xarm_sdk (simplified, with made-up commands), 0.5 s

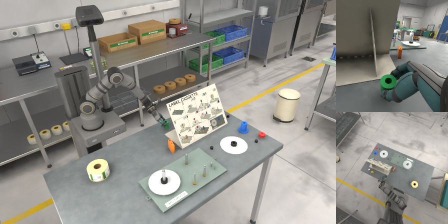R 296 430 42, 37 55 -75, 83 -56 0, 31, tips 13 18 104, 18 61 105, 3 61 105. Base. Camera 1472 -340 1062, -69 47 -55, 58 81 -4
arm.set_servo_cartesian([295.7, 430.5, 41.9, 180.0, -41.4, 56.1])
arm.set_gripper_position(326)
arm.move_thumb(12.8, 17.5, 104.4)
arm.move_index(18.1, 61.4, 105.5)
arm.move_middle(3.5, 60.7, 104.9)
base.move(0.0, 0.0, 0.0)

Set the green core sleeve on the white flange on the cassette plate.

arm.set_servo_cartesian([295.6, 430.2, 80.1, 180.0, -41.4, 56.0])
arm.set_gripper_position(172)
arm.move_thumb(14.0, 33.0, 101.2)
arm.move_index(17.6, 50.8, 103.0)
arm.move_middle(3.6, 55.7, 103.8)
base.move(0.0, -0.1, 0.0)
